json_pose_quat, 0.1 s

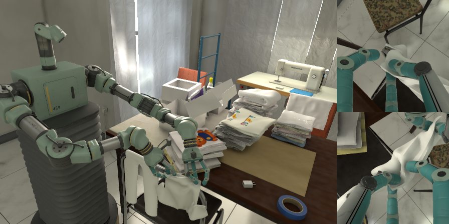R 640 136 856, 49 37 -79, 44 -89 -15, 23, tips 0 7 139, 30 17 147, -16 8 146. L 773 155 861, 48 -37 -79, -44 -89 15, 17, tips 0 1 142, 29 -17 147, -12 -11 146. Camera 1110 -545 1554, -52 74 -43, 81 59 3
{"right": {"position": [0.640, 0.136, 0.856], "rotation": [0.139, -0.927, -0.194, -0.291], "gripper": 0.023, "thumb": [0.000, 0.007, 0.139], "index": [0.030, 0.017, 0.147], "middle": [-0.016, 0.008, 0.146]}, "left": {"position": [0.773, 0.155, 0.861], "rotation": [0.141, 0.927, -0.194, 0.290], "gripper": 0.017, "thumb": [0.000, 0.001, 0.142], "index": [0.029, -0.017, 0.147], "middle": [-0.012, -0.011, 0.146]}}

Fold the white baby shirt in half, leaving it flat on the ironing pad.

{"right": {"position": [0.639, 0.136, 0.857], "gripper": 0.008, "thumb": [0.000, 0.007, 0.138], "index": [0.029, 0.017, 0.147], "middle": [-0.009, 0.002, 0.142]}, "left": {"position": [0.772, 0.155, 0.862], "gripper": 0.003, "thumb": [0.000, -0.003, 0.140], "middle": [-0.004, -0.002, 0.141]}}
